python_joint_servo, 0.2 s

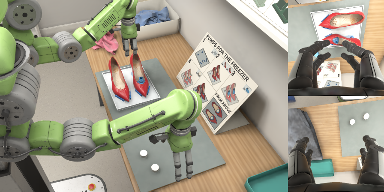R joints 8 -18 82 53 110 159 12, 480 -255 255, 0 0 -100, 0 100 0, 126, tips 18 -74 147, 18 74 147, -18 74 147, -18 -74 147. L joints 20 -17 80 54 107 163 -5, 463 334 261, 0 0 -100, 4 100 0, 29, tips 18 22 147, 18 -22 147, -18 -22 147, -18 22 146. Torso joints 819. Base. Camera 257 -695 1041, 18 67 -72, 97 -26 0
right.servo_j([0.140, -0.322, 1.432, 0.927, 1.927, 2.774, 0.216])
right.gripper.move(0.126)
right.move_thumb(0.018, -0.074, 0.147)
right.move_index(0.018, 0.074, 0.147)
right.move_middle(-0.018, 0.074, 0.147)
right.move_ring(-0.018, -0.074, 0.147)
left.servo_j([0.348, -0.292, 1.401, 0.951, 1.860, 2.846, -0.094])
left.gripper.move(0.029)
left.move_thumb(0.018, 0.022, 0.147)
left.move_index(0.018, -0.022, 0.147)
left.move_middle(-0.018, -0.022, 0.147)
left.move_ring(-0.018, 0.022, 0.146)
torso.move(0.819)
base.move(0.000, 0.000, 0.000)

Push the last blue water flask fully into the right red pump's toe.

right.servo_j([0.139, -0.323, 1.433, 0.928, 1.926, 2.774, 0.217])
left.servo_j([0.349, -0.293, 1.401, 0.950, 1.861, 2.846, -0.095])
left.move_thumb(0.018, 0.023, 0.147)
left.move_index(0.018, -0.023, 0.147)
base.move(0.002, 0.049, 0.000)
